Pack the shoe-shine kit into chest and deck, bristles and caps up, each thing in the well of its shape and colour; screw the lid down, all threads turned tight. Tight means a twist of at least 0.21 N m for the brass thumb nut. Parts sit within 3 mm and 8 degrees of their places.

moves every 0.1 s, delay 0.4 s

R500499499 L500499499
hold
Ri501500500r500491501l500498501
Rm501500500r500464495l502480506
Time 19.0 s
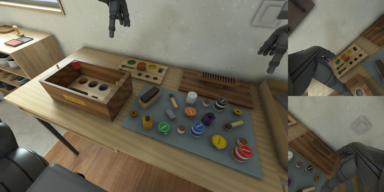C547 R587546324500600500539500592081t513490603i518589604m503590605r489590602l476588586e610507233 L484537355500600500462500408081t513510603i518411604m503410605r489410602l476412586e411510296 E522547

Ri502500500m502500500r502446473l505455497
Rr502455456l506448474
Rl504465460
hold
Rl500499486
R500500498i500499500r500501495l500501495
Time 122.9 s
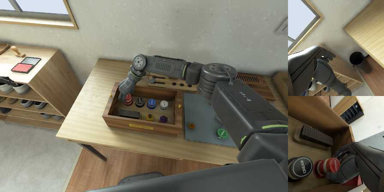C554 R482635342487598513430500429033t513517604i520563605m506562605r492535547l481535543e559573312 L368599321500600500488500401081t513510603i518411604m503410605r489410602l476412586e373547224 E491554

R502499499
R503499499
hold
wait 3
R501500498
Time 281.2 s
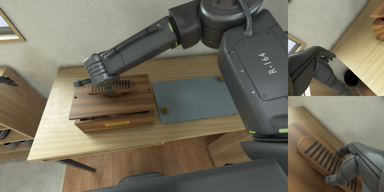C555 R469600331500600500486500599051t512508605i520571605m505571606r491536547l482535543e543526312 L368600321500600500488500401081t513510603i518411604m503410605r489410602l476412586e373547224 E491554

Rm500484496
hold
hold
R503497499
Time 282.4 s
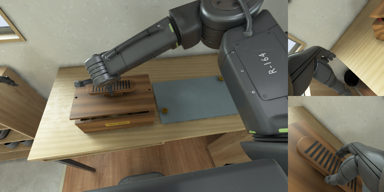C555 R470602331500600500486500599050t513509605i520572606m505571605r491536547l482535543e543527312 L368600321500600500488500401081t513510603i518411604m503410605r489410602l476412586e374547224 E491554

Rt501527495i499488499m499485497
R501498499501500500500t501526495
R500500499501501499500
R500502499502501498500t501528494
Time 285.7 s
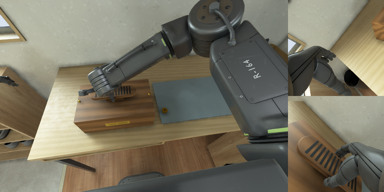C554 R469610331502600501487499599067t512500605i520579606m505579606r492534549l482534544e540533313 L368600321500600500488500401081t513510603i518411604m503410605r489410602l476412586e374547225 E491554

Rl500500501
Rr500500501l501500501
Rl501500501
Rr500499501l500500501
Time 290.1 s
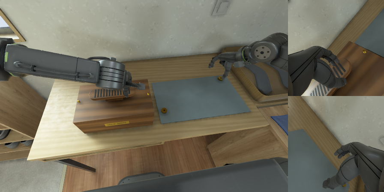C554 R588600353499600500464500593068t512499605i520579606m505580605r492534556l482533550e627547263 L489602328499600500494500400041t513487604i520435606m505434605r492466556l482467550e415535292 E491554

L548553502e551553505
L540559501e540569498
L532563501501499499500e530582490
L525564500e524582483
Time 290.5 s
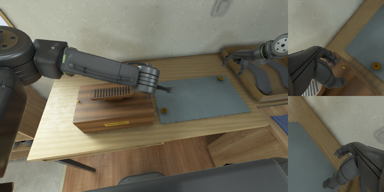C555 R604600355499600500461500592068t512499605i520579606m505580605r492534556l482533550e627547262 L510609329499600499495499400041t513488604i520435606m505434605r492466556l482467550e436542300 E491554

L517557499e519570481
L511546499e514554481
L505529499502500500500e508536486
L501516499e504519492
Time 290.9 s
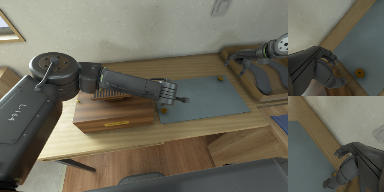C555 R605600356499600500461500592068t512499605i520579606m505580605r492534556l482533550e627547262 L525626330500600499495499400041t513488604i520435606m505434605r492466556l482467550e450560300 E491554

hold
hold
hold
hold
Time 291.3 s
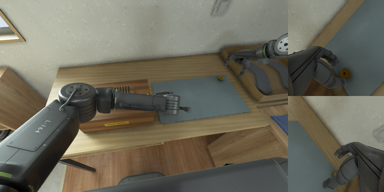C554 R605600356499600500461500592068t512499605i520579606m505580605r492534556l482533550e627548262 L530642330500600499496499400041t513488604i520435606m505434605r492466556l482467550e456580294 E491554

hold
hold
R498499498 L498499499
R497499498 L497499499
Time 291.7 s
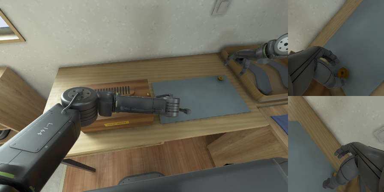C554 R605600356499600500461500592068t512499605i520579606m505580605r492534556l482533550e627547262 L530643330500600500496500400041t513488604i520435606m505434605r492466556l482467550e456580294 E491554

hold
hold
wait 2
L499505499
L499510498t500496500i500503500m500502500e502510495
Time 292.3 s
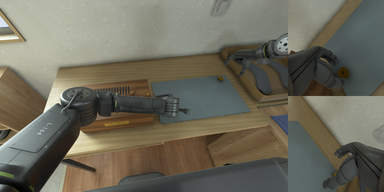C554 R604600356500600500461500592068t512499605i520579606m505580605r492534556l482533550e627547262 L530643330500600500496500400041t513488604i520435606m505434605r492466556l482467550e455580294 E491554

L499516498t500497500i500501500m500501500e503520490
L499517498t500492499i500504499m500503500r500500499l500500499e502523488
L499514499500500500500t500498500i500502500m500503500r500499500l501500500e502519490
Lt500495500i500503500m500502500r500500499l500500499
L499503499t500501500i501500500r500500501l501500500
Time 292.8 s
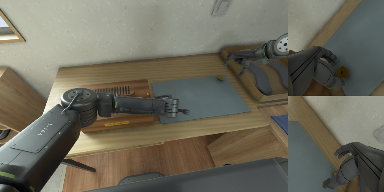C555 R604600356499600500461500592068t512499605i520579606m505580605r492534556l482533550e627547262 L530645330500600500496500400038t513486605i520436606m505435605r492466556l482467550e455581294 E491554

Lt500497500i500501500m500501500r500501500
Lt500492498i500504499m500504499r500500499l500500499
Lt501486497i499507499m500507499r500500497l500500498
Lt501487497i499507499m500507499
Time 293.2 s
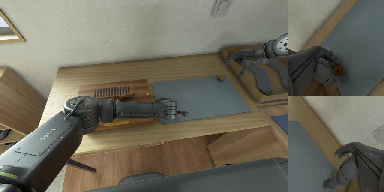C554 R604600356499600500461500592068t512499605i520579606m505580605r492534556l482533550e627547262 L530649330500600500496500400031t513481604i520439605m505437605r492466555l482467550e455587291 E491554

Lt501490498r500500498l501500498
Li499506499r500500498l501500498
Lt501490498r500500498
Lt501489497m500506498r500500498l500500498
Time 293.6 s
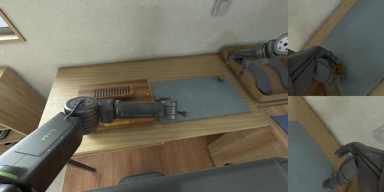C554 R604600356499600500461500592068t512499605i520579606m505580605r492534556l482533550e627547262 L530649330500600500496500400025t513478604i520441605m505440605r492466554l482467548e455587291 E491554

hold
Lt501488497i500507499r500500498l500500498
Lr500500498
L499497499l500499498
L498487498r500499498e498503498
L497474499e494499500
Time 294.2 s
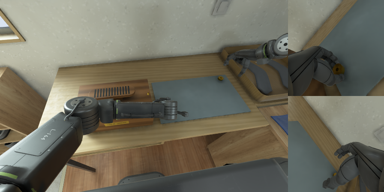C554 R604600356499600500461500592068t512499605i520579606m505580605r492534556l482533550e627547262 L530649330500600500496500400024t513478604i520441605m505441605r492467550l482467545e455587291 E491554

L492456499e489476513
L487443499e484447525
L480434498r499499500l500499500e480427530
L474431498e476418526
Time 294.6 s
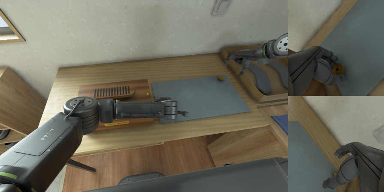C555 R604600356499600500461500592068t512499605i520579606m505580605r492534556l482533550e627547262 L529646330500600500496500400024t513478604i520442605m506441605r492466548l482466543e454587291 E491554

L466433498e471416518
Re499498502 L459436498e467413510
L450443497r500499499e463414501
L443449497e458414491
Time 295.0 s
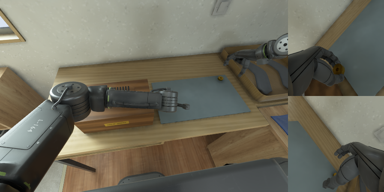C555 R604600356499600500460500592068t512499605i520579606m505580605r492534556l482533550e627547262 L525628330501600501496501400024t513478604i520442605m506441605r491465548l482465543e448570298 E491554

L437457497e452425483
L432464497e446445477
L429475497e439466473
L426485497e435482469
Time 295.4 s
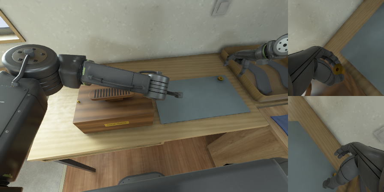C555 R604600355499600500460500592068t512499605i520579606m505580605r492534556l482533550e627548262 L512611330500600501496501400024t513478604i520442605m506441605r491464547l482465543e437545300 E491554

L424493497e435492465
L423496497e435504461
L423498497e436507456
L423499496e441509452
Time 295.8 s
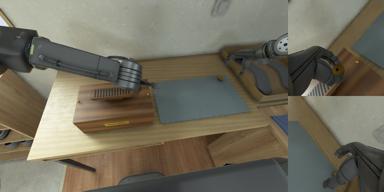C554 R605600356499600500460500592068t512499605i520579606m505580605r492534556l482533550e627548262 L491601329500600501496501400024t513478604i520442605m506441605r491464547l482465543e419530293 E491554

L424500496e447508449
L424500496e452508446
L425503496e457511445
L426508497t501486496i499506498m499509497e463515447
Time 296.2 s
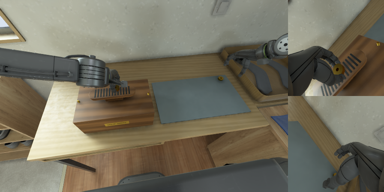C555 R605600356499600500460500592068t512499605i520579606m505580605r492534556l482533550e627548262 L468601329500600500496500400024t513478604i520442605m506441605r491464547l482465543e399531280 E491554

L432519497
L440528497e478526463
L454533497e485525474
L468531498
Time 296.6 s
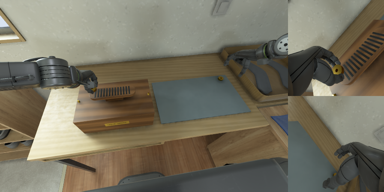C554 R605600356499600500461500592068t512499605i520579606m505580605r492534556l482533550e627548262 L448601329500600500496500400023t513477604i520444605m505440605r491464547l482465543e387533267 E491554

L482522498
hold
hold
hold
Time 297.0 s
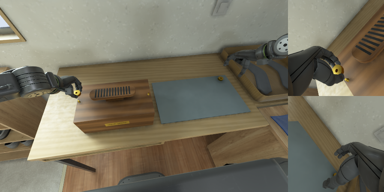C554 R605600356499600500461500592068t512499605i520579606m505580605r492534556l482533550e627548262 L430609328500600500496500400022t513477604i520444605m504441605r491464547l482465543e379540254 E491554

hold
hold
hold
hold
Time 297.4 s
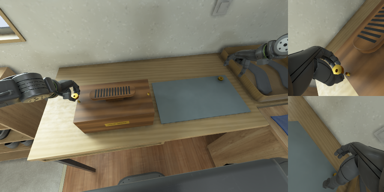C554 R605600356500600500461500592068t512499605i520579606m505580605r492534556l482533550e627548262 L427614328500600500496500400022t513477604i520444605m504441605r491464547l482465543e378543252 E491554

L500499499
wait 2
L501499498
L503499497500500501500
L504499495
L505499494501500501500
L506499494501500501500
L506499493501500501500
L506500493
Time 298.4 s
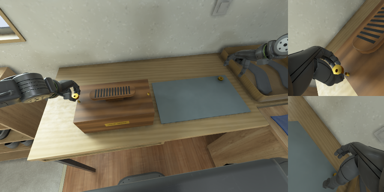C554 R605600356500600500461500592068t512499605i520579606m505580605r492534556l482533550e627548262 L428613328499600500496500400022t513477604i520444605m504441605r491464547l482465543e378543252 E491554

L504501495500500501500
L502503496500500501500
L501505498
L500505498t500486497m501508498
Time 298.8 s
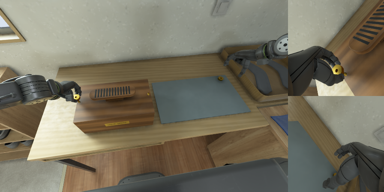C554 R605600356500600500461500592068t512499605i520579606m505580605r492534556l482533550e627548262 L430613326498600501496501400022t513477604i520444605m504441605r491464547l482465543e378544252 E491554

L500505499
L499505499
L499505499
L499506499
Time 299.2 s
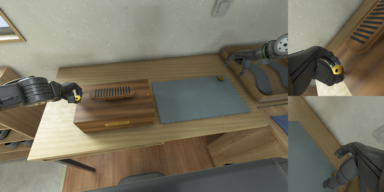C554 R605600356500600500461500592068t512499605i520579606m505580605r492534556l482533550e627548262 L430615326497600501496501400022t513477604i520444605m505441605r491464547l482465543e378544253 E491554

L500497499
L500495499
hold
hold
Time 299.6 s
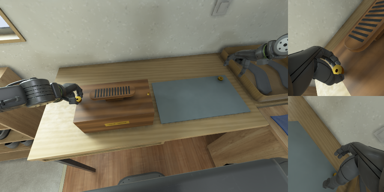C554 R605600356499600500461500592068t512499605i520579606m505580605r492534556l482533550e627548262 L430616326497600501496501400022t512477605i520444605m506441605r491464547l482465543e378545254 E491554

hold
hold
L498500501t501492498i499502500m500505499
L497501503t500499500i500501500m500501500
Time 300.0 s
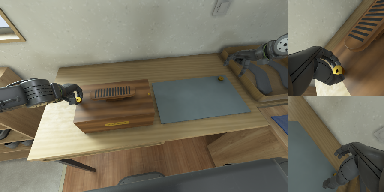C555 R605600356500600500461500592068t512499605i520579606m505580605r492534556l482533550e628547262 L431616325497600501496501400022t512478605i520445604m506441605r491464547l482465543e378545253 E491554

L497502505t500501500i500499500m500499500
L495502507t500501500i500498500m500498500
L490502509t500501500i500497500m500497500
L485501511t500500499i500497500m500496500
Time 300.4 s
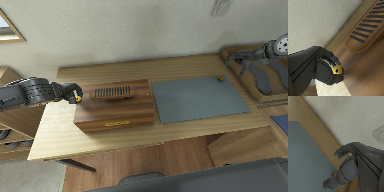C554 R605600356499600500461500592068t512499605i520579606m505580605r492534556l482533550e627548262 L430615326497600501496501400023t513478605i520444605m506441606r491464547l482465543e378545253 E491554

L485500515t499503499i500493500m500494500r500501502l500501502
L488500520t498499499m500496500r500502505l500501503
L497499523t498496499m500498500r500500504
L506500523t500492499r500500502l501501504
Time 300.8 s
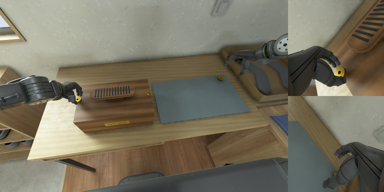C554 R605600356499600500461500592068t512499605i520579606m505580605r492534556l482533550e627547262 L428616329497600501496500400036t514489606i520442605m506438606r491464547l482465543e378545254 E491554

L517499517t502490499i500499501r500500502
L524499508t505490499l501501503e511497521
L525499495t506493500
L521499484t507497501r500500502
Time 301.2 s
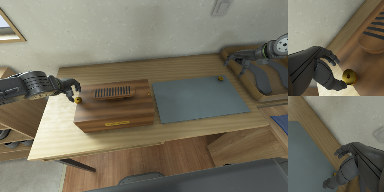C554 R605600356500600500461500592068t512499605i520579606m505580605r492534556l482533550e628547262 L426616334497600500496500400046t509493604i520436605m506434606r491465551l482466546e380544256 E491554

L511499477t502502501l500500501
L500500475t500505501r500500502
L490500478t499505501
L482501483t497507501
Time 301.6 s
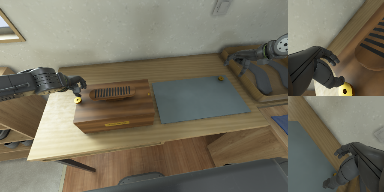C555 R605600355499600500461500592068t512499605i520579606m505580605r492534556l482533550e627548261 L432616335497600501496501400034t513481603i520435606m506434606r492466553l482467549e382543261 E491554

L478501492t495508501
L476501501t493507500
L479501512t492503500
L485500519t492499499
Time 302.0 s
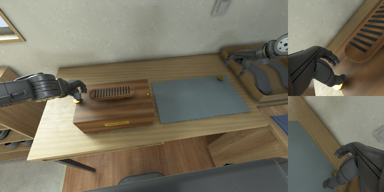C554 R605600356499600500461500592068t512499605i520579606m505580605r492534556l482533550e627548262 L432615330497600501496501400034t517482604i520435606m506434606r492466555l482467550e380544258 E491554

L496500523t494495499e507495516
L507500522t498495499e511494523
L516499515t501494500
L522499506t503495500
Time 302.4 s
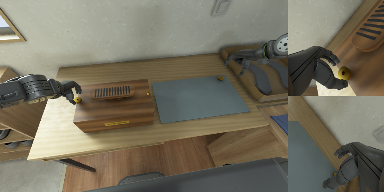C554 R605600356499600500461500592068t512499605i520579606m505580605r492534556l482533550e627548262 L426616331497600501496501400046t512493605i520435606m506434606r492466555l482467550e379545255 E491554

L523499495t506496501
L520499485t510498501
L513499478t510503501
L503500474t509506501
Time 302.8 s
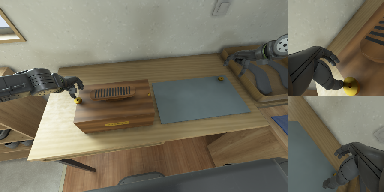C555 R605600356500600500461500592068t512499605i520579606m505580605r492534556l482533550e628548262 L429616337497600501496500400039t504486603i520435606m506434606r492466555l482467550e382544260 E491554

L492500476t506509501
L483500481t502511501
L478500492t499507501
L476501502t496505501
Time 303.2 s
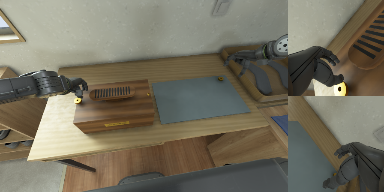C555 R605600355499600500461500592068t512499605i520579606m505580605r492534556l482533550e627548261 L434616332497600501496501400031t515478603i520435606m506434606r492466555l482467550e381544260 E491554

L481500512t495502500
L487500518t494498500
L496500522t493494500e508495517
L506500523t495490500
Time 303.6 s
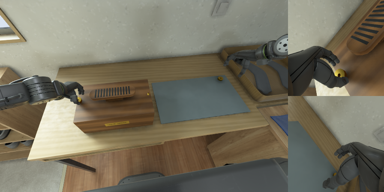C554 R605600356499600500461500592068t512499605i520579606m505580605r492534556l482533550e627548262 L429616329497600501496501400044t519491605i520435606m506434606r492466555l482467550e379545255 E491554

L516499517t499487500
L523499508t503487500
L525499496t506490500
L521499485t508494500
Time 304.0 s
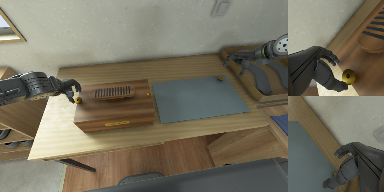C554 R605600356500600500461500592068t512499605i520579606m505580605r492534556l482533550e627548263 L426617334497600500496500400049t510496604i520435606m506434606r492466555l482467550e379545256 E491554

L513499478t508500500
L502499475t504502500
L491500477t502507501
L484500483t499507501
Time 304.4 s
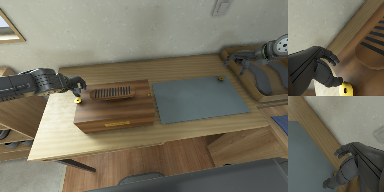C555 R605600355500600500461500592068t512499605i520579606m505580605r492534556l482533550e627548261 L432617335497600501496501400033t511481604i520435606m506434606r492466555l482467550e382544261 E491554

L485501489t496509501
L489501493t493509501
Lt491507500
Lt492503500
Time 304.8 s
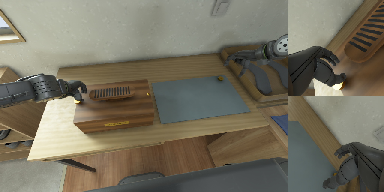C554 R605600356499600500461500592068t512499605i520579606m505580605r492534556l482533550e627548262 L432616330497600501496501400032t518479604i520435606m506434606r492466555l482467550e380545259 E491554

Lt497500500
Lt500498500
L499499499t502497500
L492500502
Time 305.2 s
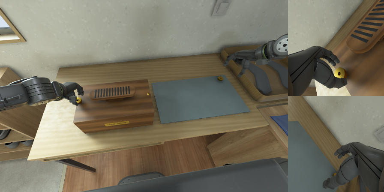C554 R605600356500600500461500592068t512499605i520579606m505580605r492534556l482533550e627548262 L430617328497600501496501400042t512490605i520435606m506434606r492466555l482467550e379546255 E491554

L486501507t502497500
L484502513t501497500e502495504
L488501519t499495500e505494511
L497501523t499493499
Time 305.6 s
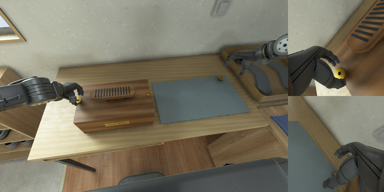C554 R605600356499600500461500592068t512499605i520579606m505580605r492534556l482533550e627548262 L429617328497600501496501400041t511489605i520435606m506434606r492466555l482467550e379546254 E491554

L506500523t500491499
L517500517t502490499
L524499508t504491500
L525499495t505494500
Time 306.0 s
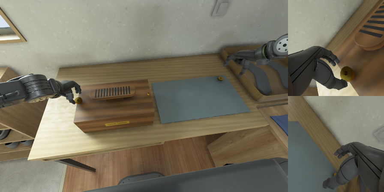C554 R605600356500600500461500592068t512499605i520579606m505580605r492534556l482533550e627548263 L425618333497600501496500400045t511492605i520435606m506434606r492466555l482467550e380545257 E491554

L521499484t506498500
L511499478t502503501
L501500475t500506501
L490500479t498506501
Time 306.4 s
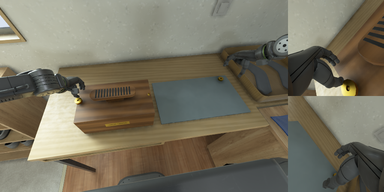C555 R605601355500600500461500592068t512499605i520579606m505580605r492534556l482533550e627548261 L431618336497600500496500400034t512481604i520435606m506434606r492466555l482467550e383544261 E491554

L482500483t497509501
L477500492t495509500
L476501501t492508500
L479501511t491503499
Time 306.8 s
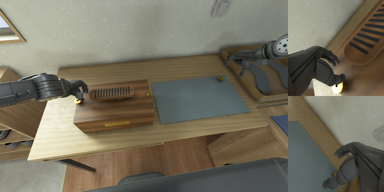C555 R605601356499600500461500592068t512499605i520579606m505580605r492534556l482533550e627548262 L433617330497600501496501400033t517480604i520435606m506434606r492466555l482467550e380546259 E491554

L486501519t492499499e505495510
L497500522t496497500
L507499522t499496500
L516499515t502496500
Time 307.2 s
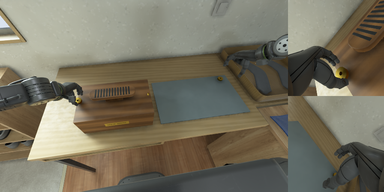C554 R605600356499600500461500592068t512499605i520579606m505580605r492534556l482533550e627548262 L427618330497600501496501400045t512492605i520435606m506434606r492466555l482467550e378546255 E491554

L522499506t505495500
L523499494t507496501
L520499484t510498501
L512499477t510503501
